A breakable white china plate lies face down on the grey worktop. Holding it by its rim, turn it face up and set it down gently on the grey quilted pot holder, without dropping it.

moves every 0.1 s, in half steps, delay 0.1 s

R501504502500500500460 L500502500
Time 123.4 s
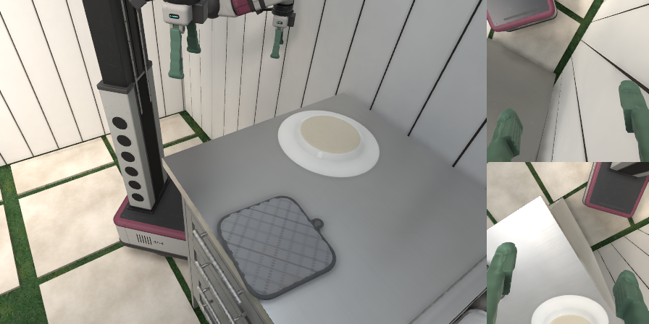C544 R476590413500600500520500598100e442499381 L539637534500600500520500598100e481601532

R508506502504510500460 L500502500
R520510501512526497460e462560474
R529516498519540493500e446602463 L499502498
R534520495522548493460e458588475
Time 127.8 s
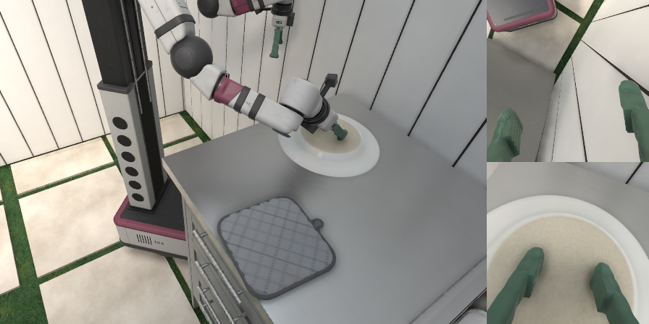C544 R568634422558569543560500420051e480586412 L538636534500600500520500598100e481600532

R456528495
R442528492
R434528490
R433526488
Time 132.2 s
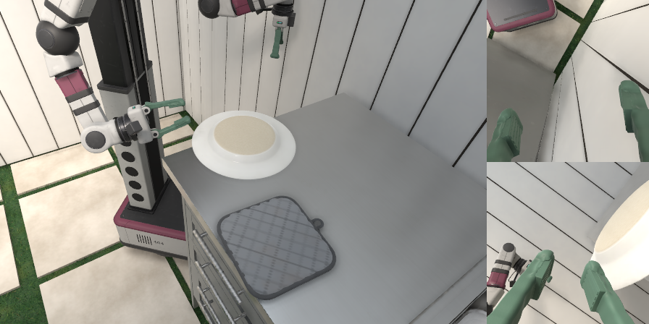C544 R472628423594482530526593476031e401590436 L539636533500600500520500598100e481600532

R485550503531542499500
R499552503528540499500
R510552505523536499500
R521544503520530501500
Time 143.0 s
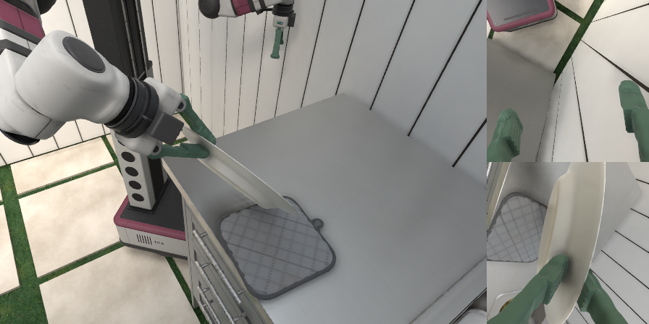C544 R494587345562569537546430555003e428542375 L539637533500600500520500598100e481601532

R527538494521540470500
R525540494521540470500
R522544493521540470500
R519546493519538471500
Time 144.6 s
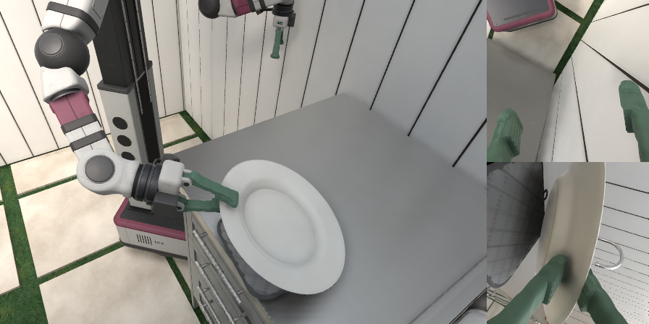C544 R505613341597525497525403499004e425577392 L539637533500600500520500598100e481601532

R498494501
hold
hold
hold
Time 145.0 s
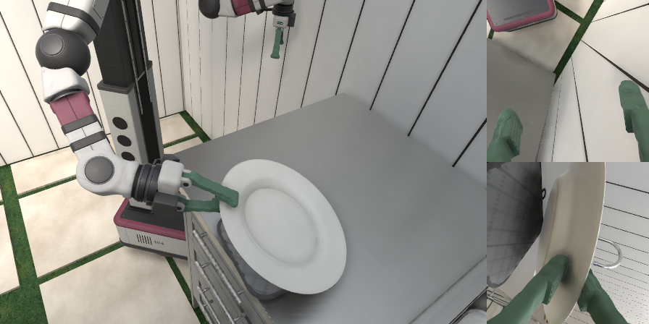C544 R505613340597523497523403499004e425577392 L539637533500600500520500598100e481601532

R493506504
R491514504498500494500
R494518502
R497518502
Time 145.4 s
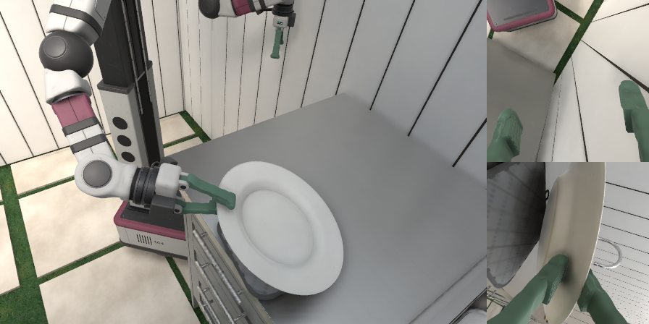C544 R504615341597522497522403500004e426578392 L539637533500600500520500598100e481601532

R497518502501500497500
R492518503501500502500
R489522502500500507500
R488526500500500507500
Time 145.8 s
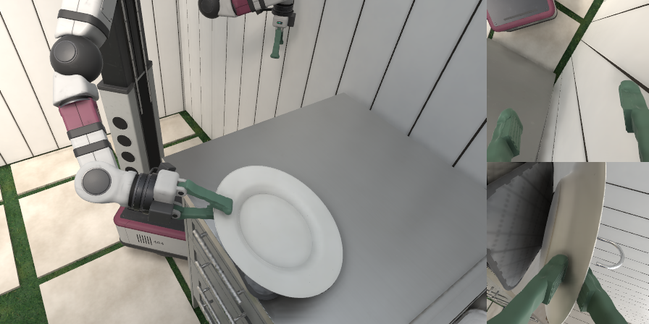C544 R503619341597523497523403499003e429580393 L539637533500600500520500598100e481600532

R488530500500500507500
R488536500501500509500
R488536500501502509500
R490536499499502510500
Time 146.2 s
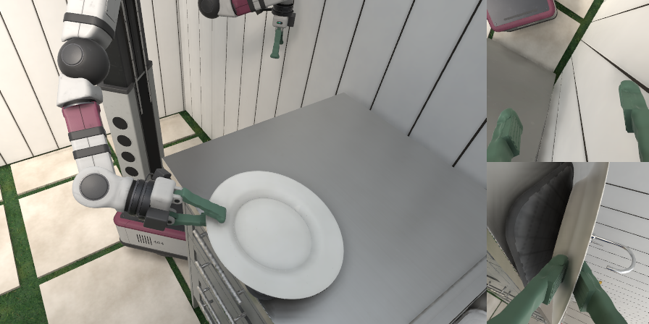C544 R500626341596529497529404499002e432582394 L539637533500600500520500598100e481601532

R492532498499500510500
R494528499501500509500
R496526500502500506500
R498520501500500504500
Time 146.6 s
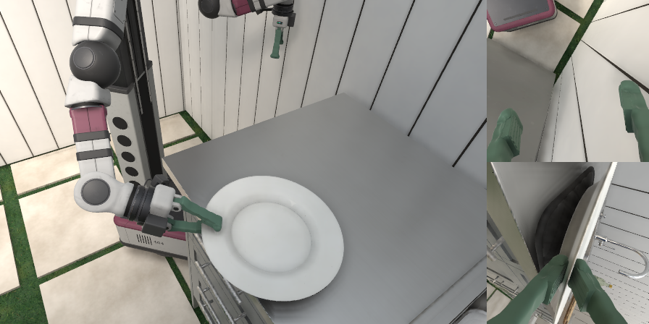C544 R498632341594535497535406499002e437583394 L539637533500600500520500598100e481601532

R500516500500500504500
R500512500
hold
R502504499501500502500
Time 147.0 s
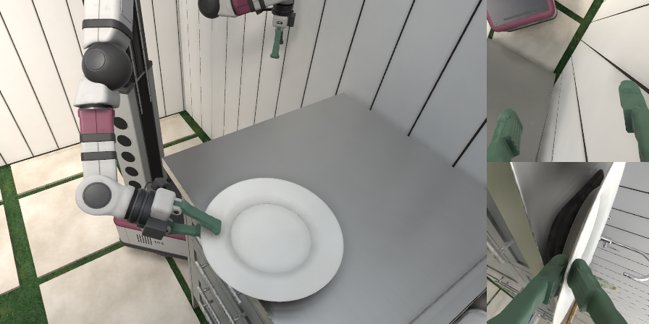C544 R498635341593537497537407499002e442583394 L539637533500600500520500598100e481601532

hold
R499502498
R499504498500500504510
R499504498500500504507
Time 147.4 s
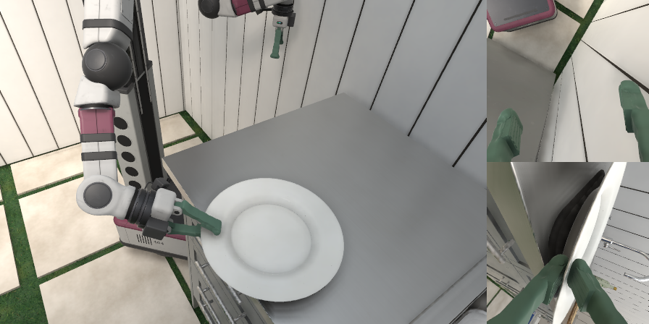C544 R498636341592538497538407499003e442583394 L539637533500600500520500598100e481601532

R500502500
hold
R499502498
R492502498
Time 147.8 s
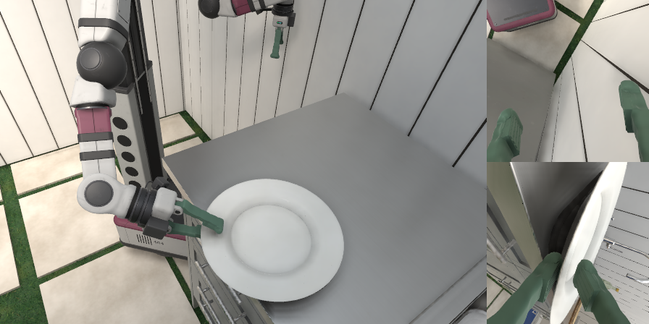C544 R498635341592539497539408499013e440583394 L539637534500600500520500598100e481600532

R483500499
R474496500
R462492500
R455490500
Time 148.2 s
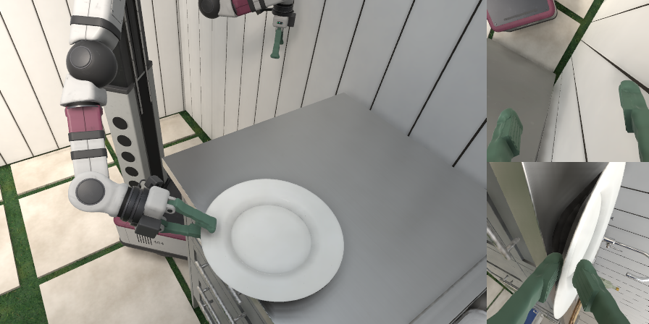C544 R494634341592539497539408499013e435583394 L539637533500600500520500598100e481601532

R453484501500498500532
R455472500
R455462500500500500540
R461452502499500498540
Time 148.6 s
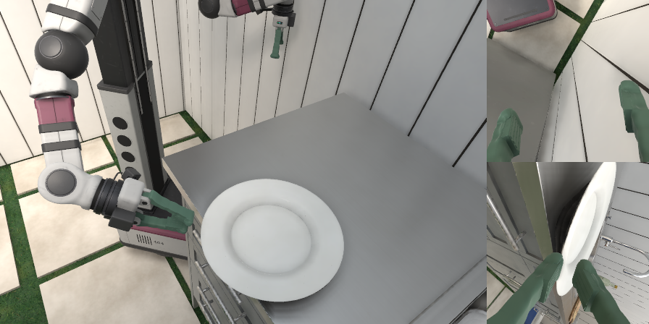C544 R483629341592540497540408499013e423579394 L539637533500600500520500598100e481601532

R469446503499500498540
R479454501502500499540
R487466501502500499540
R494482499499500498540
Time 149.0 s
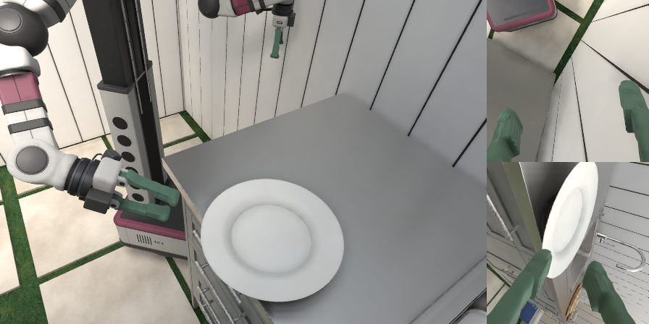C544 R477618342592540497540408498040e408569393 L539637534500600500520500598100e481600532

R500498500499500498540
R500502500500500500540
R500502500500500500538
hold
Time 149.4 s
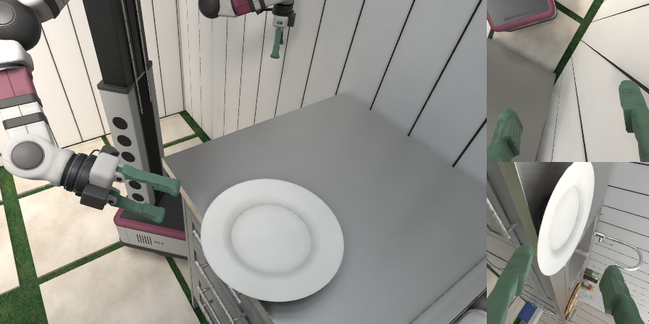C544 R477616342592540497540408499076e406566393 L539637533500600500520500598100e481601532

hold
hold
hold
hold
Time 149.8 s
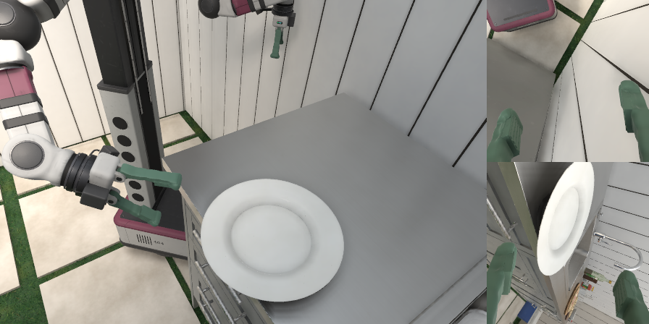C544 R477616342592539497539408499100e406566393 L539637534500600500520500598100e481601532

hold
hold
hold
hold
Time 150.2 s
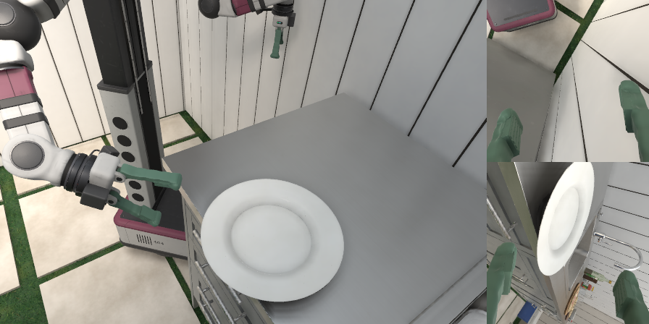C544 R477616342592539497539408499100e406566393 L539637534500600500520500598100e481601532

hold
hold
hold
hold
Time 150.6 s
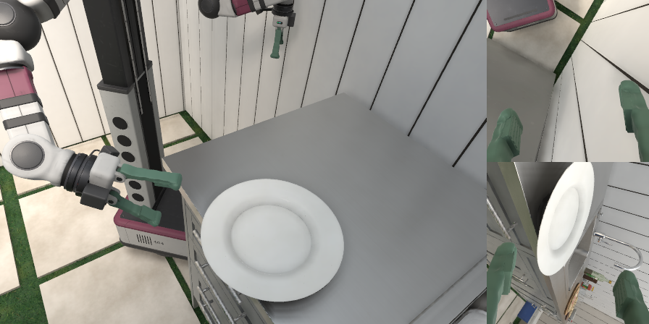C544 R477616342592539497539408499100e406566393 L539637533500600500520500598100e481601532

hold
hold
hold
hold
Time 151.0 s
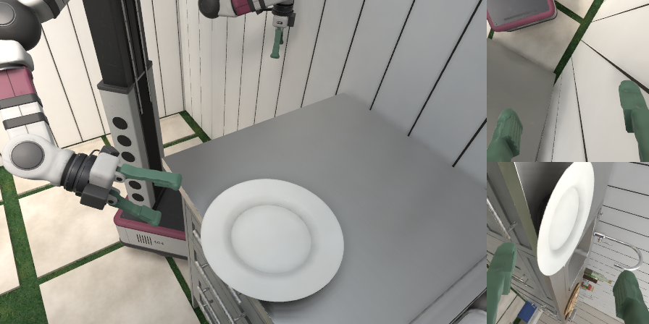C544 R477616342592539497539408499100e406566393 L539637533500600500520500598100e481601532

done
